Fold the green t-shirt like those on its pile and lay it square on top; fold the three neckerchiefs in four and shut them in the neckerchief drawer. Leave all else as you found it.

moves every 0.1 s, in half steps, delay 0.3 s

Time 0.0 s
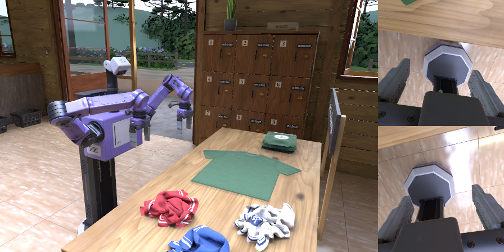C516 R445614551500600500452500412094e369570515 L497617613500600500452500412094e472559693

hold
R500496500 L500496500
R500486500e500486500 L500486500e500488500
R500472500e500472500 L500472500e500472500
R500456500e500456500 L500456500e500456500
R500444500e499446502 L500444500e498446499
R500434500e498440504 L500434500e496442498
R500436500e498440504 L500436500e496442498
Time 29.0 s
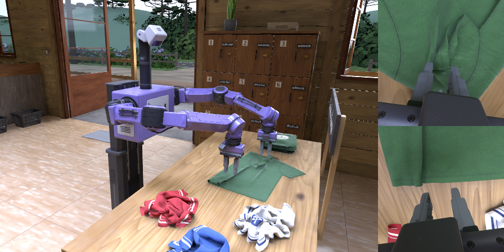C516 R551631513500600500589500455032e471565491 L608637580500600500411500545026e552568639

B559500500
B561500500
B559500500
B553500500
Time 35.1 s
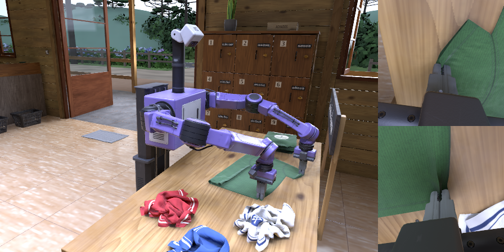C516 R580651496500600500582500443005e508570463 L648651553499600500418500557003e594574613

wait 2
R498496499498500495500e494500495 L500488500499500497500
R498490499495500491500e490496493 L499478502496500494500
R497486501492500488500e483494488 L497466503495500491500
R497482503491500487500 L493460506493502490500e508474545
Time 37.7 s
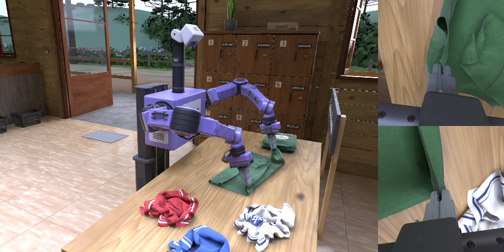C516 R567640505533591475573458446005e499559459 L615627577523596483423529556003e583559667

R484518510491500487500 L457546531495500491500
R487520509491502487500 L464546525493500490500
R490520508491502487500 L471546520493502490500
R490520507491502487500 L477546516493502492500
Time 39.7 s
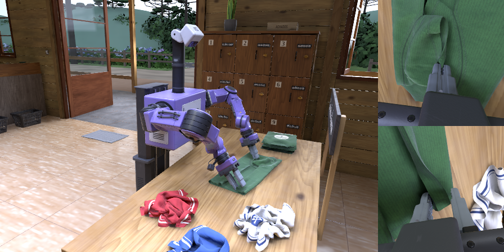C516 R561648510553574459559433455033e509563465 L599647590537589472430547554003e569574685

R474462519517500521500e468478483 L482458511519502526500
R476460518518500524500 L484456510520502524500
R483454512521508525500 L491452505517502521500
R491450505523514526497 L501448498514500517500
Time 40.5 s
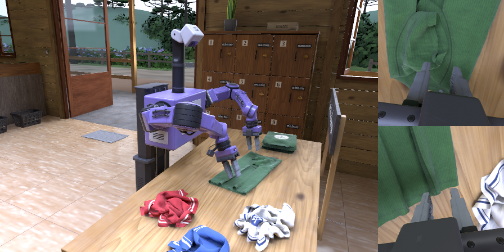C516 R555635514532591473568458440031e499554461 L595634593514599490422517560034e574566680

R499440502528524526500e480486495 L510444492509500513500
R500440500528524526497 L510444492509500513497e517472473
R499438502528524526500 L510444492509500513500
R499442502526522525500 L510448492508500510500
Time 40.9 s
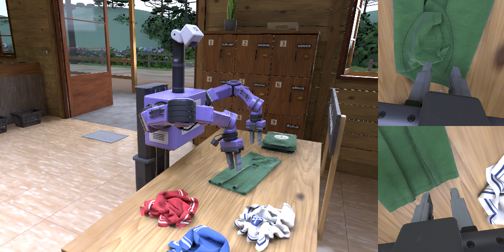C516 R555627514518597483564475427031e496551460 L597626591508599494421510561031e576563677

R501456503520516518500 L507462494506500507500
hold
R500490500505504504500 L501492498
hold
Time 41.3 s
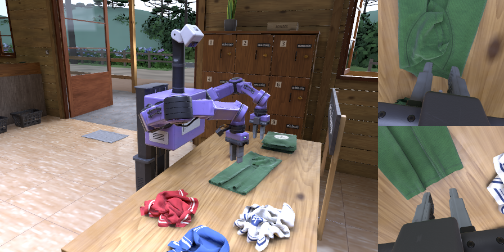C516 R555617514503600497556496417028e493549459 L599617590501600499421502561028e579558673

R500500500
hold
B499500498
B498500493
B496500485
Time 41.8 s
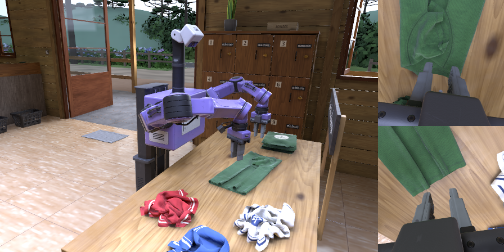C516 R555615514500600500554500416028e493548460 L599615590500600500421500561028e579556671

B493500476
B490500468
R496498498 B487500461
L498498499 B485501454
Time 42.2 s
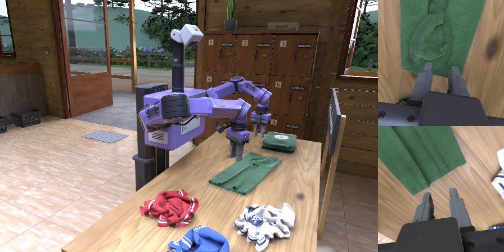C516 R553615513500600500551500414028e487548460 L598615587500600500422500563028e581556668

B484501447
R498500499 B482501441
L499500497 B480501436
B478501431
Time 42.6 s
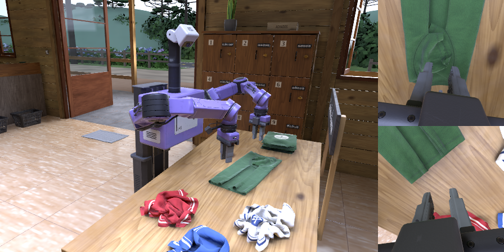C516 R541615508500600500542500409028e472548462 L594615577500600500429500571028e585556661

B477502426
R497500501 B476502422
B475502419
B474502418
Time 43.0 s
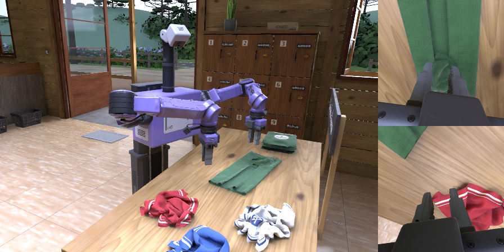C516 R519615502500600500525500403028e442548470 L584615560500600500444500583028e590556644

L500500500 B473502416
R499498502 B473502415
B473502415
B474502416
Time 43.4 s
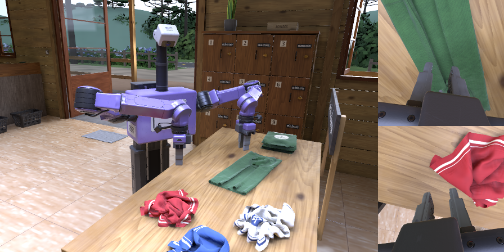C516 R485615501500600500498500400028e399548494 L564615540500600500468500595028e592556616

B474502418
B475502420
B476502423
B477502426
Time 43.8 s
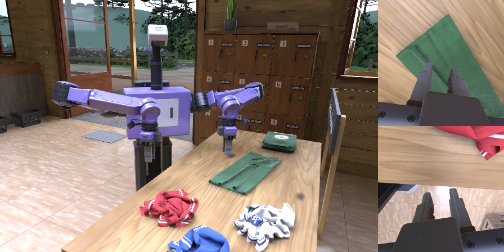C516 R459615507500600500476500403028e376548515 L544615528500600500489500599028e589556598

B478502431
B480502437
L502500501 B482501443
R503500499 L502500501 B484501449
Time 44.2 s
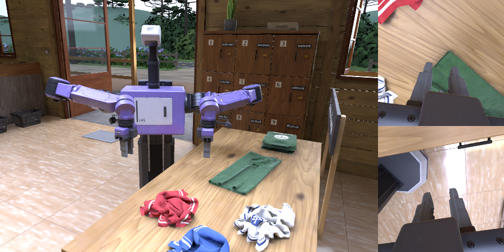C516 R433615520500600500454500411028e355548546 L520615520500600500512500599028e581556578

B486501455
L502500501 B488501461
B490501469
B493501477
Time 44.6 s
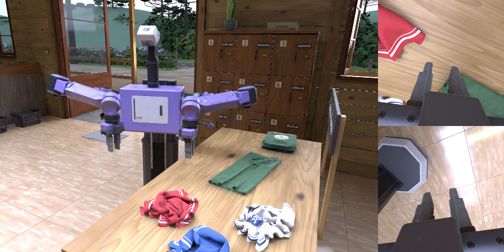C516 R415615534500600500438500421028e342548578 L500615518500600500531500595028e570556562

R503500499 L503500499 B495501486
B497501493
L503500499 B494501498
B484501500
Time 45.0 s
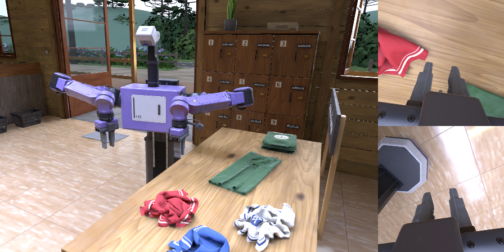C516 R408615541500600500432500426028e340548588 L492615518500600500539500592028e566556558

B469501501
B455500504
B446500505
B440500504
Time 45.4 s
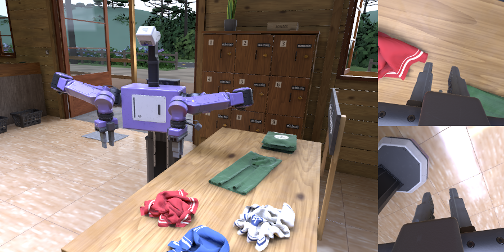C516 R407616544500600501431500428028e340548593 L491616520500600500540500592028e566556560

B438500503
B440500504
B445500504
B454499503
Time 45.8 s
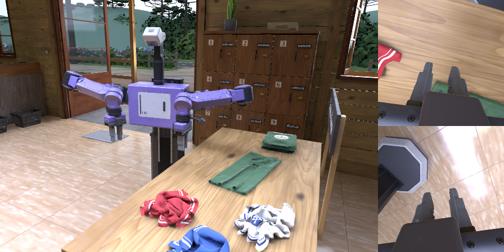C516 R413615566500600500431500428028e345548614 L497615542500600500540500592028e571556581

B466499503
B480499502
B493499501
B500499506
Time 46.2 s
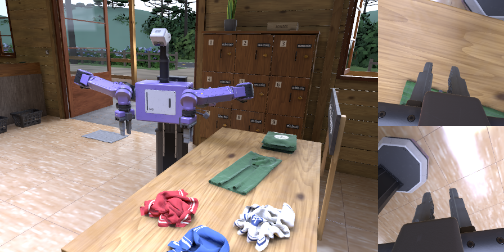C516 R419615589500600500431500427028e351548636 L503615565500600499540501592028e578556604

B501499514
B500499524
B500499534
R504498502 L505500504 B500499543
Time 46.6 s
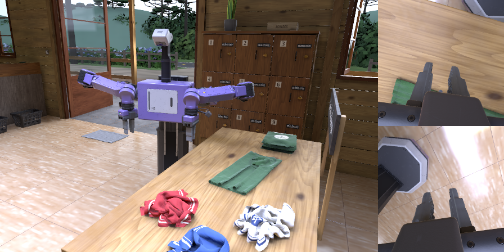C516 R422615592500600500433500426028e354548638 L507615570500600500538500592028e581556612

B500499552
B500499559
B500500566
B500500571
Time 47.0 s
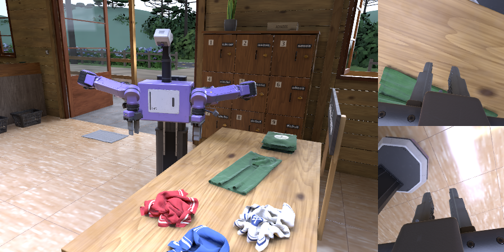C516 R431615589500600500440500420028e358548628 L517615574500600500530500596028e587556621

L501498503 B500500576
R502500501 B500500579
B500500582
B500500583
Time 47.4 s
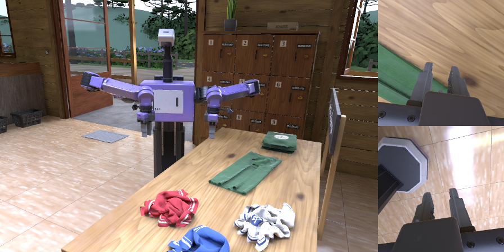C516 R450615583500600500456500410028e371548608 L537615585500600500511500599028e597556645

B500500583
B500500582
B500500580
L500500500 B500500577
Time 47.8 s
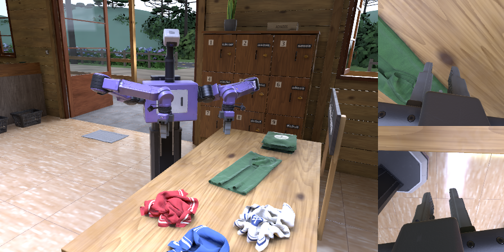C516 R475615581500600500478500402028e392548587 L559615604500600500487500599028e603556676

B500500572
B500500567
B500500560
B500500553
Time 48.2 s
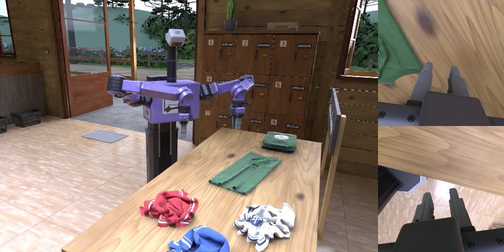C516 R499615586500600500502500400028e418548572 L576615628500600500464500593028e601556708

B500500545
B500500537
R498500499 L499500497 B500500527
B500500518
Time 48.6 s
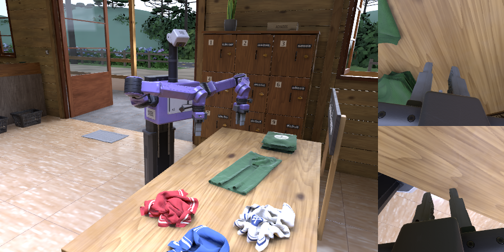C516 R518615594500600500522500402028e443548564 L585615650500600499446500584028e593556736

R496500498 L497498497 B500500508
B506500502
L499498497 B517500499
R502500496 B531500499
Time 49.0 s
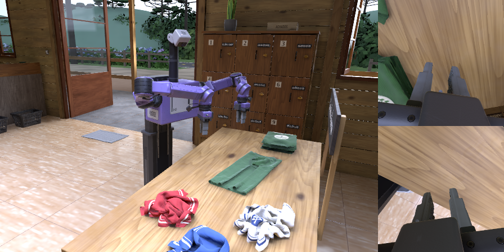C516 R525615598500600500529500404028e450548562 L587615659500600499440500580028e590556743

B543500500
L507506494 B553500500
B560500500
B563500500
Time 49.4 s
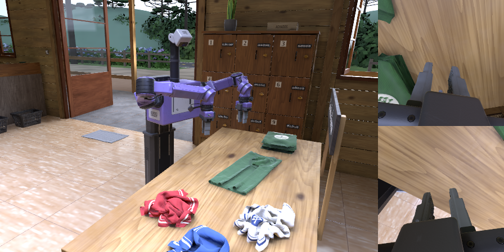C516 R528615594500600500529499404028e454548558 L591615655501600499440501580028e595556738

B562500500
B558500499
B550500499
B540500500
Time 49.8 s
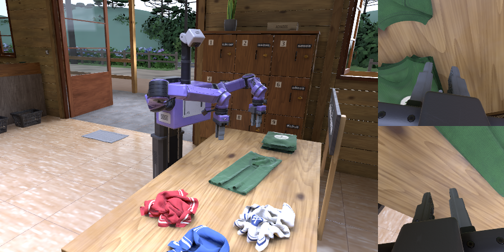C516 R549615574500600500529500404028e476548536 L611615634500600500440500580028e617556716

L496496505500500500500 B527500500
L496496505 B513500500
hold
hold
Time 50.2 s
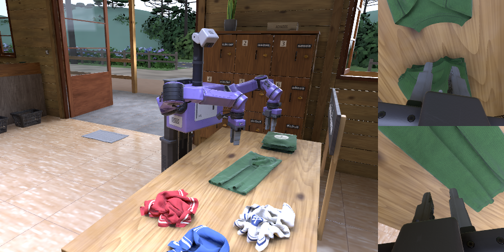C516 R564616559500600500528500404028e489548524 L626616620500600500441500580028e630556704

hold
hold
hold
hold
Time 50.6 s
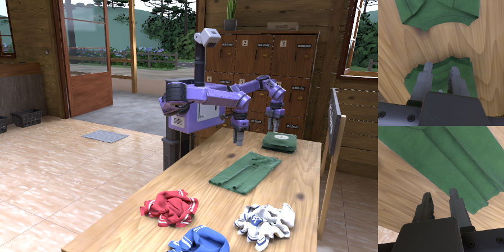C516 R564615559500600500529500404028e489548523 L627615619500600500440500580028e630556703

hold
R511508523500510500500 L500508491500514500500
R527520546500520500500 L503520479500528500500
R539528564500530500500 L505528469500540500500
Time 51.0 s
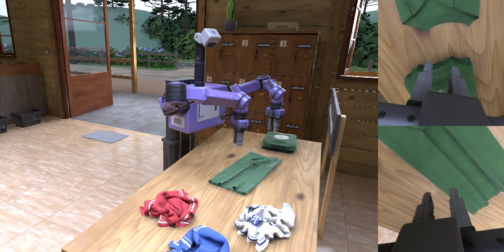C516 R564615558500600500528500404028e489548523 L627615619500600500441500580028e630556703

R544532571500532500500e575490528 L507532466500544500500
R543532575500534500500e576494531 L504532467500546500500
R541532574500532500500e577496533 L504530467498546499500
R542530572501534498500e575494539 L502530466498546499500
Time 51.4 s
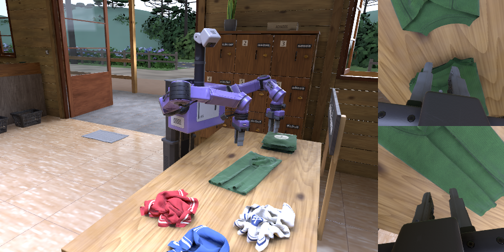C516 R568618565500600500518500402028e498545527 L627618616500600500453500588028e632556699

R542532572501532498500e573494542 L505530465498546499500
R543532575501534498500e573498547 L504532467500546500500
R543532575501532498500e571500550 L505530465500544500500
R543530575501532498500e570502554 L504532467500544500500
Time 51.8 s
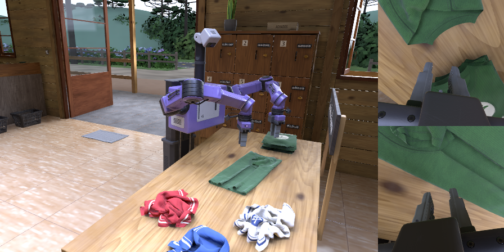C516 R576623577500600500499500400028e511544532 L628623610500600500477500597028e634557693

R542530572500532500500e566504557 L505532465498544499500
R542530572500534500500e565506561 L505530465498546499500
R542532572500534500503e562508561 L504530467498546499503
R544532573501534498500e559510564 L504530467500546500500
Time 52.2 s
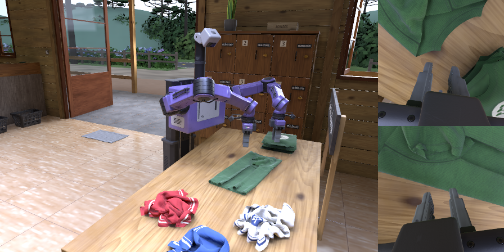C516 R582628587500600500483500401028e520544539 L629628606500600501499499600028e635558688

R544532573501532498500e555512567 L504532467500544500500
R543530575501532498500e552516568 L504532467500546500500
R543530575501532498503e549518571 L504532467498546499500
R543530575501534498500e546522572 L504530467498546499500
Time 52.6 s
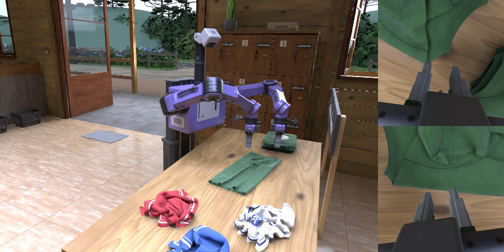C516 R589633599499600500465499406028e530545549 L629633600500600500525500597031e636561682

R539530569501532498500 L504528467498542499500
R528522548501522498500 L503520475498530499500
R516512527
hold
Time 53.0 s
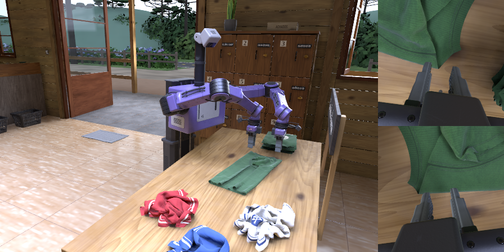C516 R596638610500600500448500414031e539548560 L630638595500600500549500587031e637564676

L498500499500502500500
R500498500500500500500 L500500500
hold
R500500500
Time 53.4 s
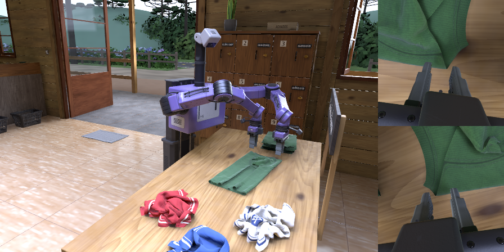C516 R600641617500600500440500420031e542550566 L630641591500600500560500580031e637566673

R500508500497500501500 L500508500
R498522499497500503500 L500522500497500503500
R498536499494500504500e513526510 L500536500494500504500
R497544497493500506500e515542505 L501544498493500506500
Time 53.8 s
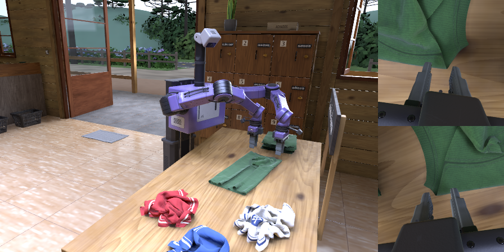C516 R600641617500600500440500420031e543550567 L630641591500600500560500580031e637566673

R499544497e513546500 L501542498494500504500
R499536497e511542496 L501536498
R498528499e509536495 L499528497497500501500
R498522499e504530491 L498522499
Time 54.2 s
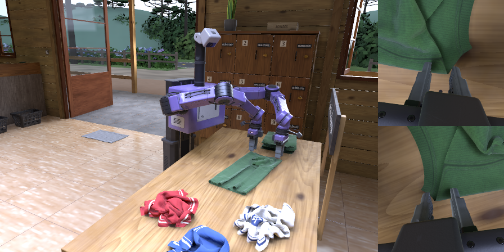C516 R600647616497600496440496420031e545556568 L631647591497600497560504580031e637570674

R500518500e502522492 L498518499
Re502514496 L500512500500500500497
R500506500500500500497
hold
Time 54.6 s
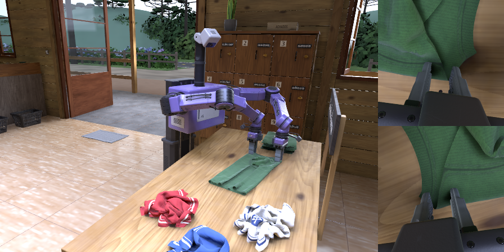C516 R600651616497600496440495420031e546561567 L630651591497600496560505580031e637572674

hold
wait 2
R498502499500500500497 L500502500500500500497
R498504499500500500490 L498502499500500500490
hold
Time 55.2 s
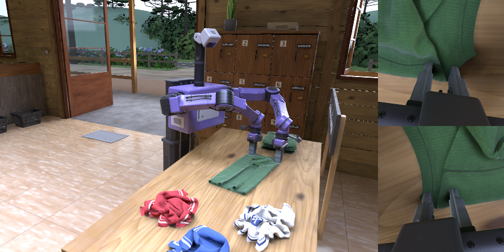C516 R600652616497600496440495420028e546562566 L630652591497600496560505580028e637572673

R499504497500500500497 L498502499500500500497
L499502497
R497502497500500500495 L499502497500500500496
L499502497
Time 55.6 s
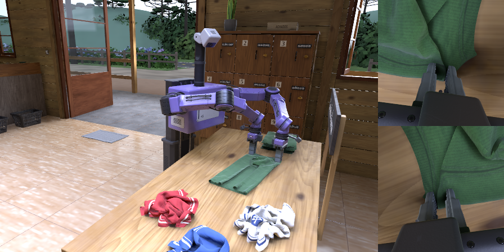C516 R599652616497600496440495420018e546561566 L630652591497600496560505580018e637572673

R497504497500500500494 L499502497500500500494
R497504497500500500494 L499502497500500500494
L499502497
hold
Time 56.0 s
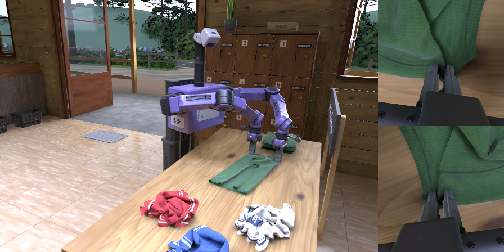C516 R599652616497600496440495420005e545561566 L630652591497600495560506580004e637572673

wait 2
R502488501503500499500 L502488501503500497500
R503472503506500496500 L505472504507500494500
R504458506510500493500e488482479 L506458507510500493500e502480496
R504452511510500493500e487482476 L505450509510500493500
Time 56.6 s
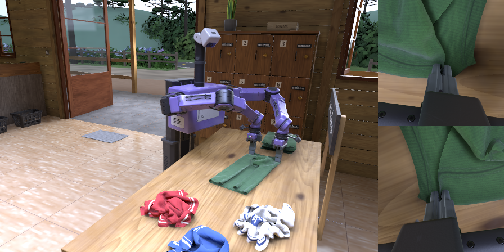C516 R599652616497600496440495420004e545561566 L630652590497600495560506580004e637572673

R504450511510500493500 L505448509510500493500
R506448511510500493500 L507448510510500492500
R508440512512500492500 L507440514513500491500
R508428517515500491500e480474476 L508430517515500491500
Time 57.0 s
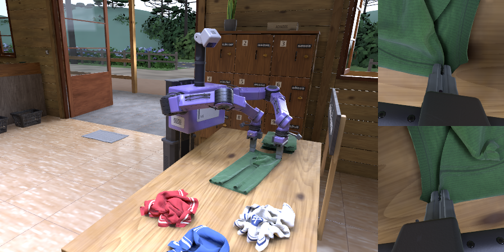C516 R600646616500600500440500420003e544558563 L630646591500600499560501580003e637569672

R507420519516500490500e479474475 L509420519516498490500
R506416520516498490500e479476475 L508416521516498490500
R507414519516498490500e479472479 L509414524516498490500
R506414520516498490500e479474479 L510414522516498490500
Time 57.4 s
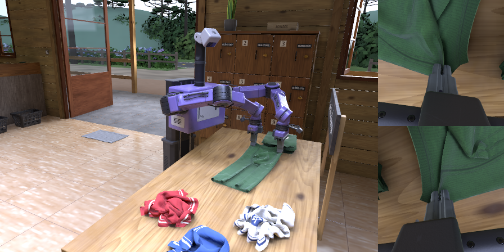C516 R601635619505600507441509420003e540553559 L632635594505600507560492580003e636561672

R507416519516498490500e480474482 L510414522517498488500
R506416520514498489500e483478485 L508416521516498490500
R506418520513498491500e483478488 L508418521514500489500
R506420520512498492500e485480493 L508420521513500491500
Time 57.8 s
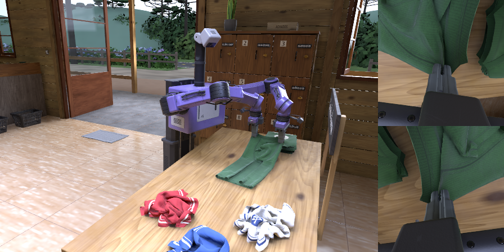C516 R602622622511598515442519421003e537549556 L633622597511598515558482579003e634553671

R507422519512500492500e486478496 L508420521512500492500
R506422520512500492500e488480497 L508422521512498492500
R507422519510500492500e489480499 L507422519510498493500
R504422520510498493500e491482500 L506422520510498493500
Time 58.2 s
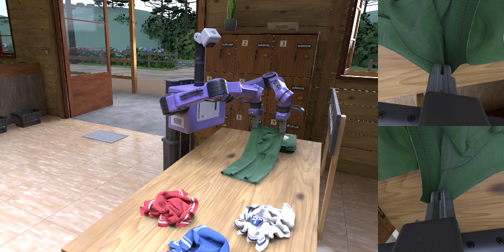C516 R603610625516596522444527422003e535546554 L634610600516596521556473578003e632547672

R505424518510498493500e492484503 L506422520510498493500
R506422520510498493500e492484503 L506422520512498492500
R506422520510498493500 L506422520512498492500
R505426518511498494500 L507426519510500492500
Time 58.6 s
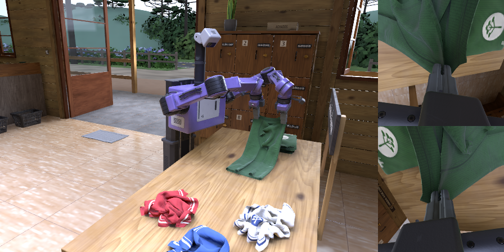C516 R604596628520594528446535423003e533542554 L636596604520594528554466577003e627538673

R503448512 L505446513507500494500
R501470507
R501490503501500498500
L502498501
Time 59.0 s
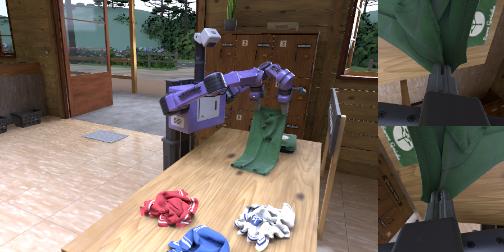C516 R605585631523592533448540425003e532540555 L637585607523592533552460575003e624532673

hold
hold
hold
hold
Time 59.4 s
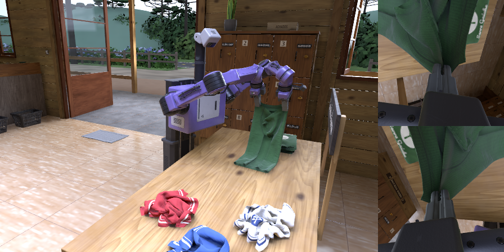C516 R605581632524591534448542425003e531539555 L637581608524591534552458574003e622530673

hold
hold
hold
hold
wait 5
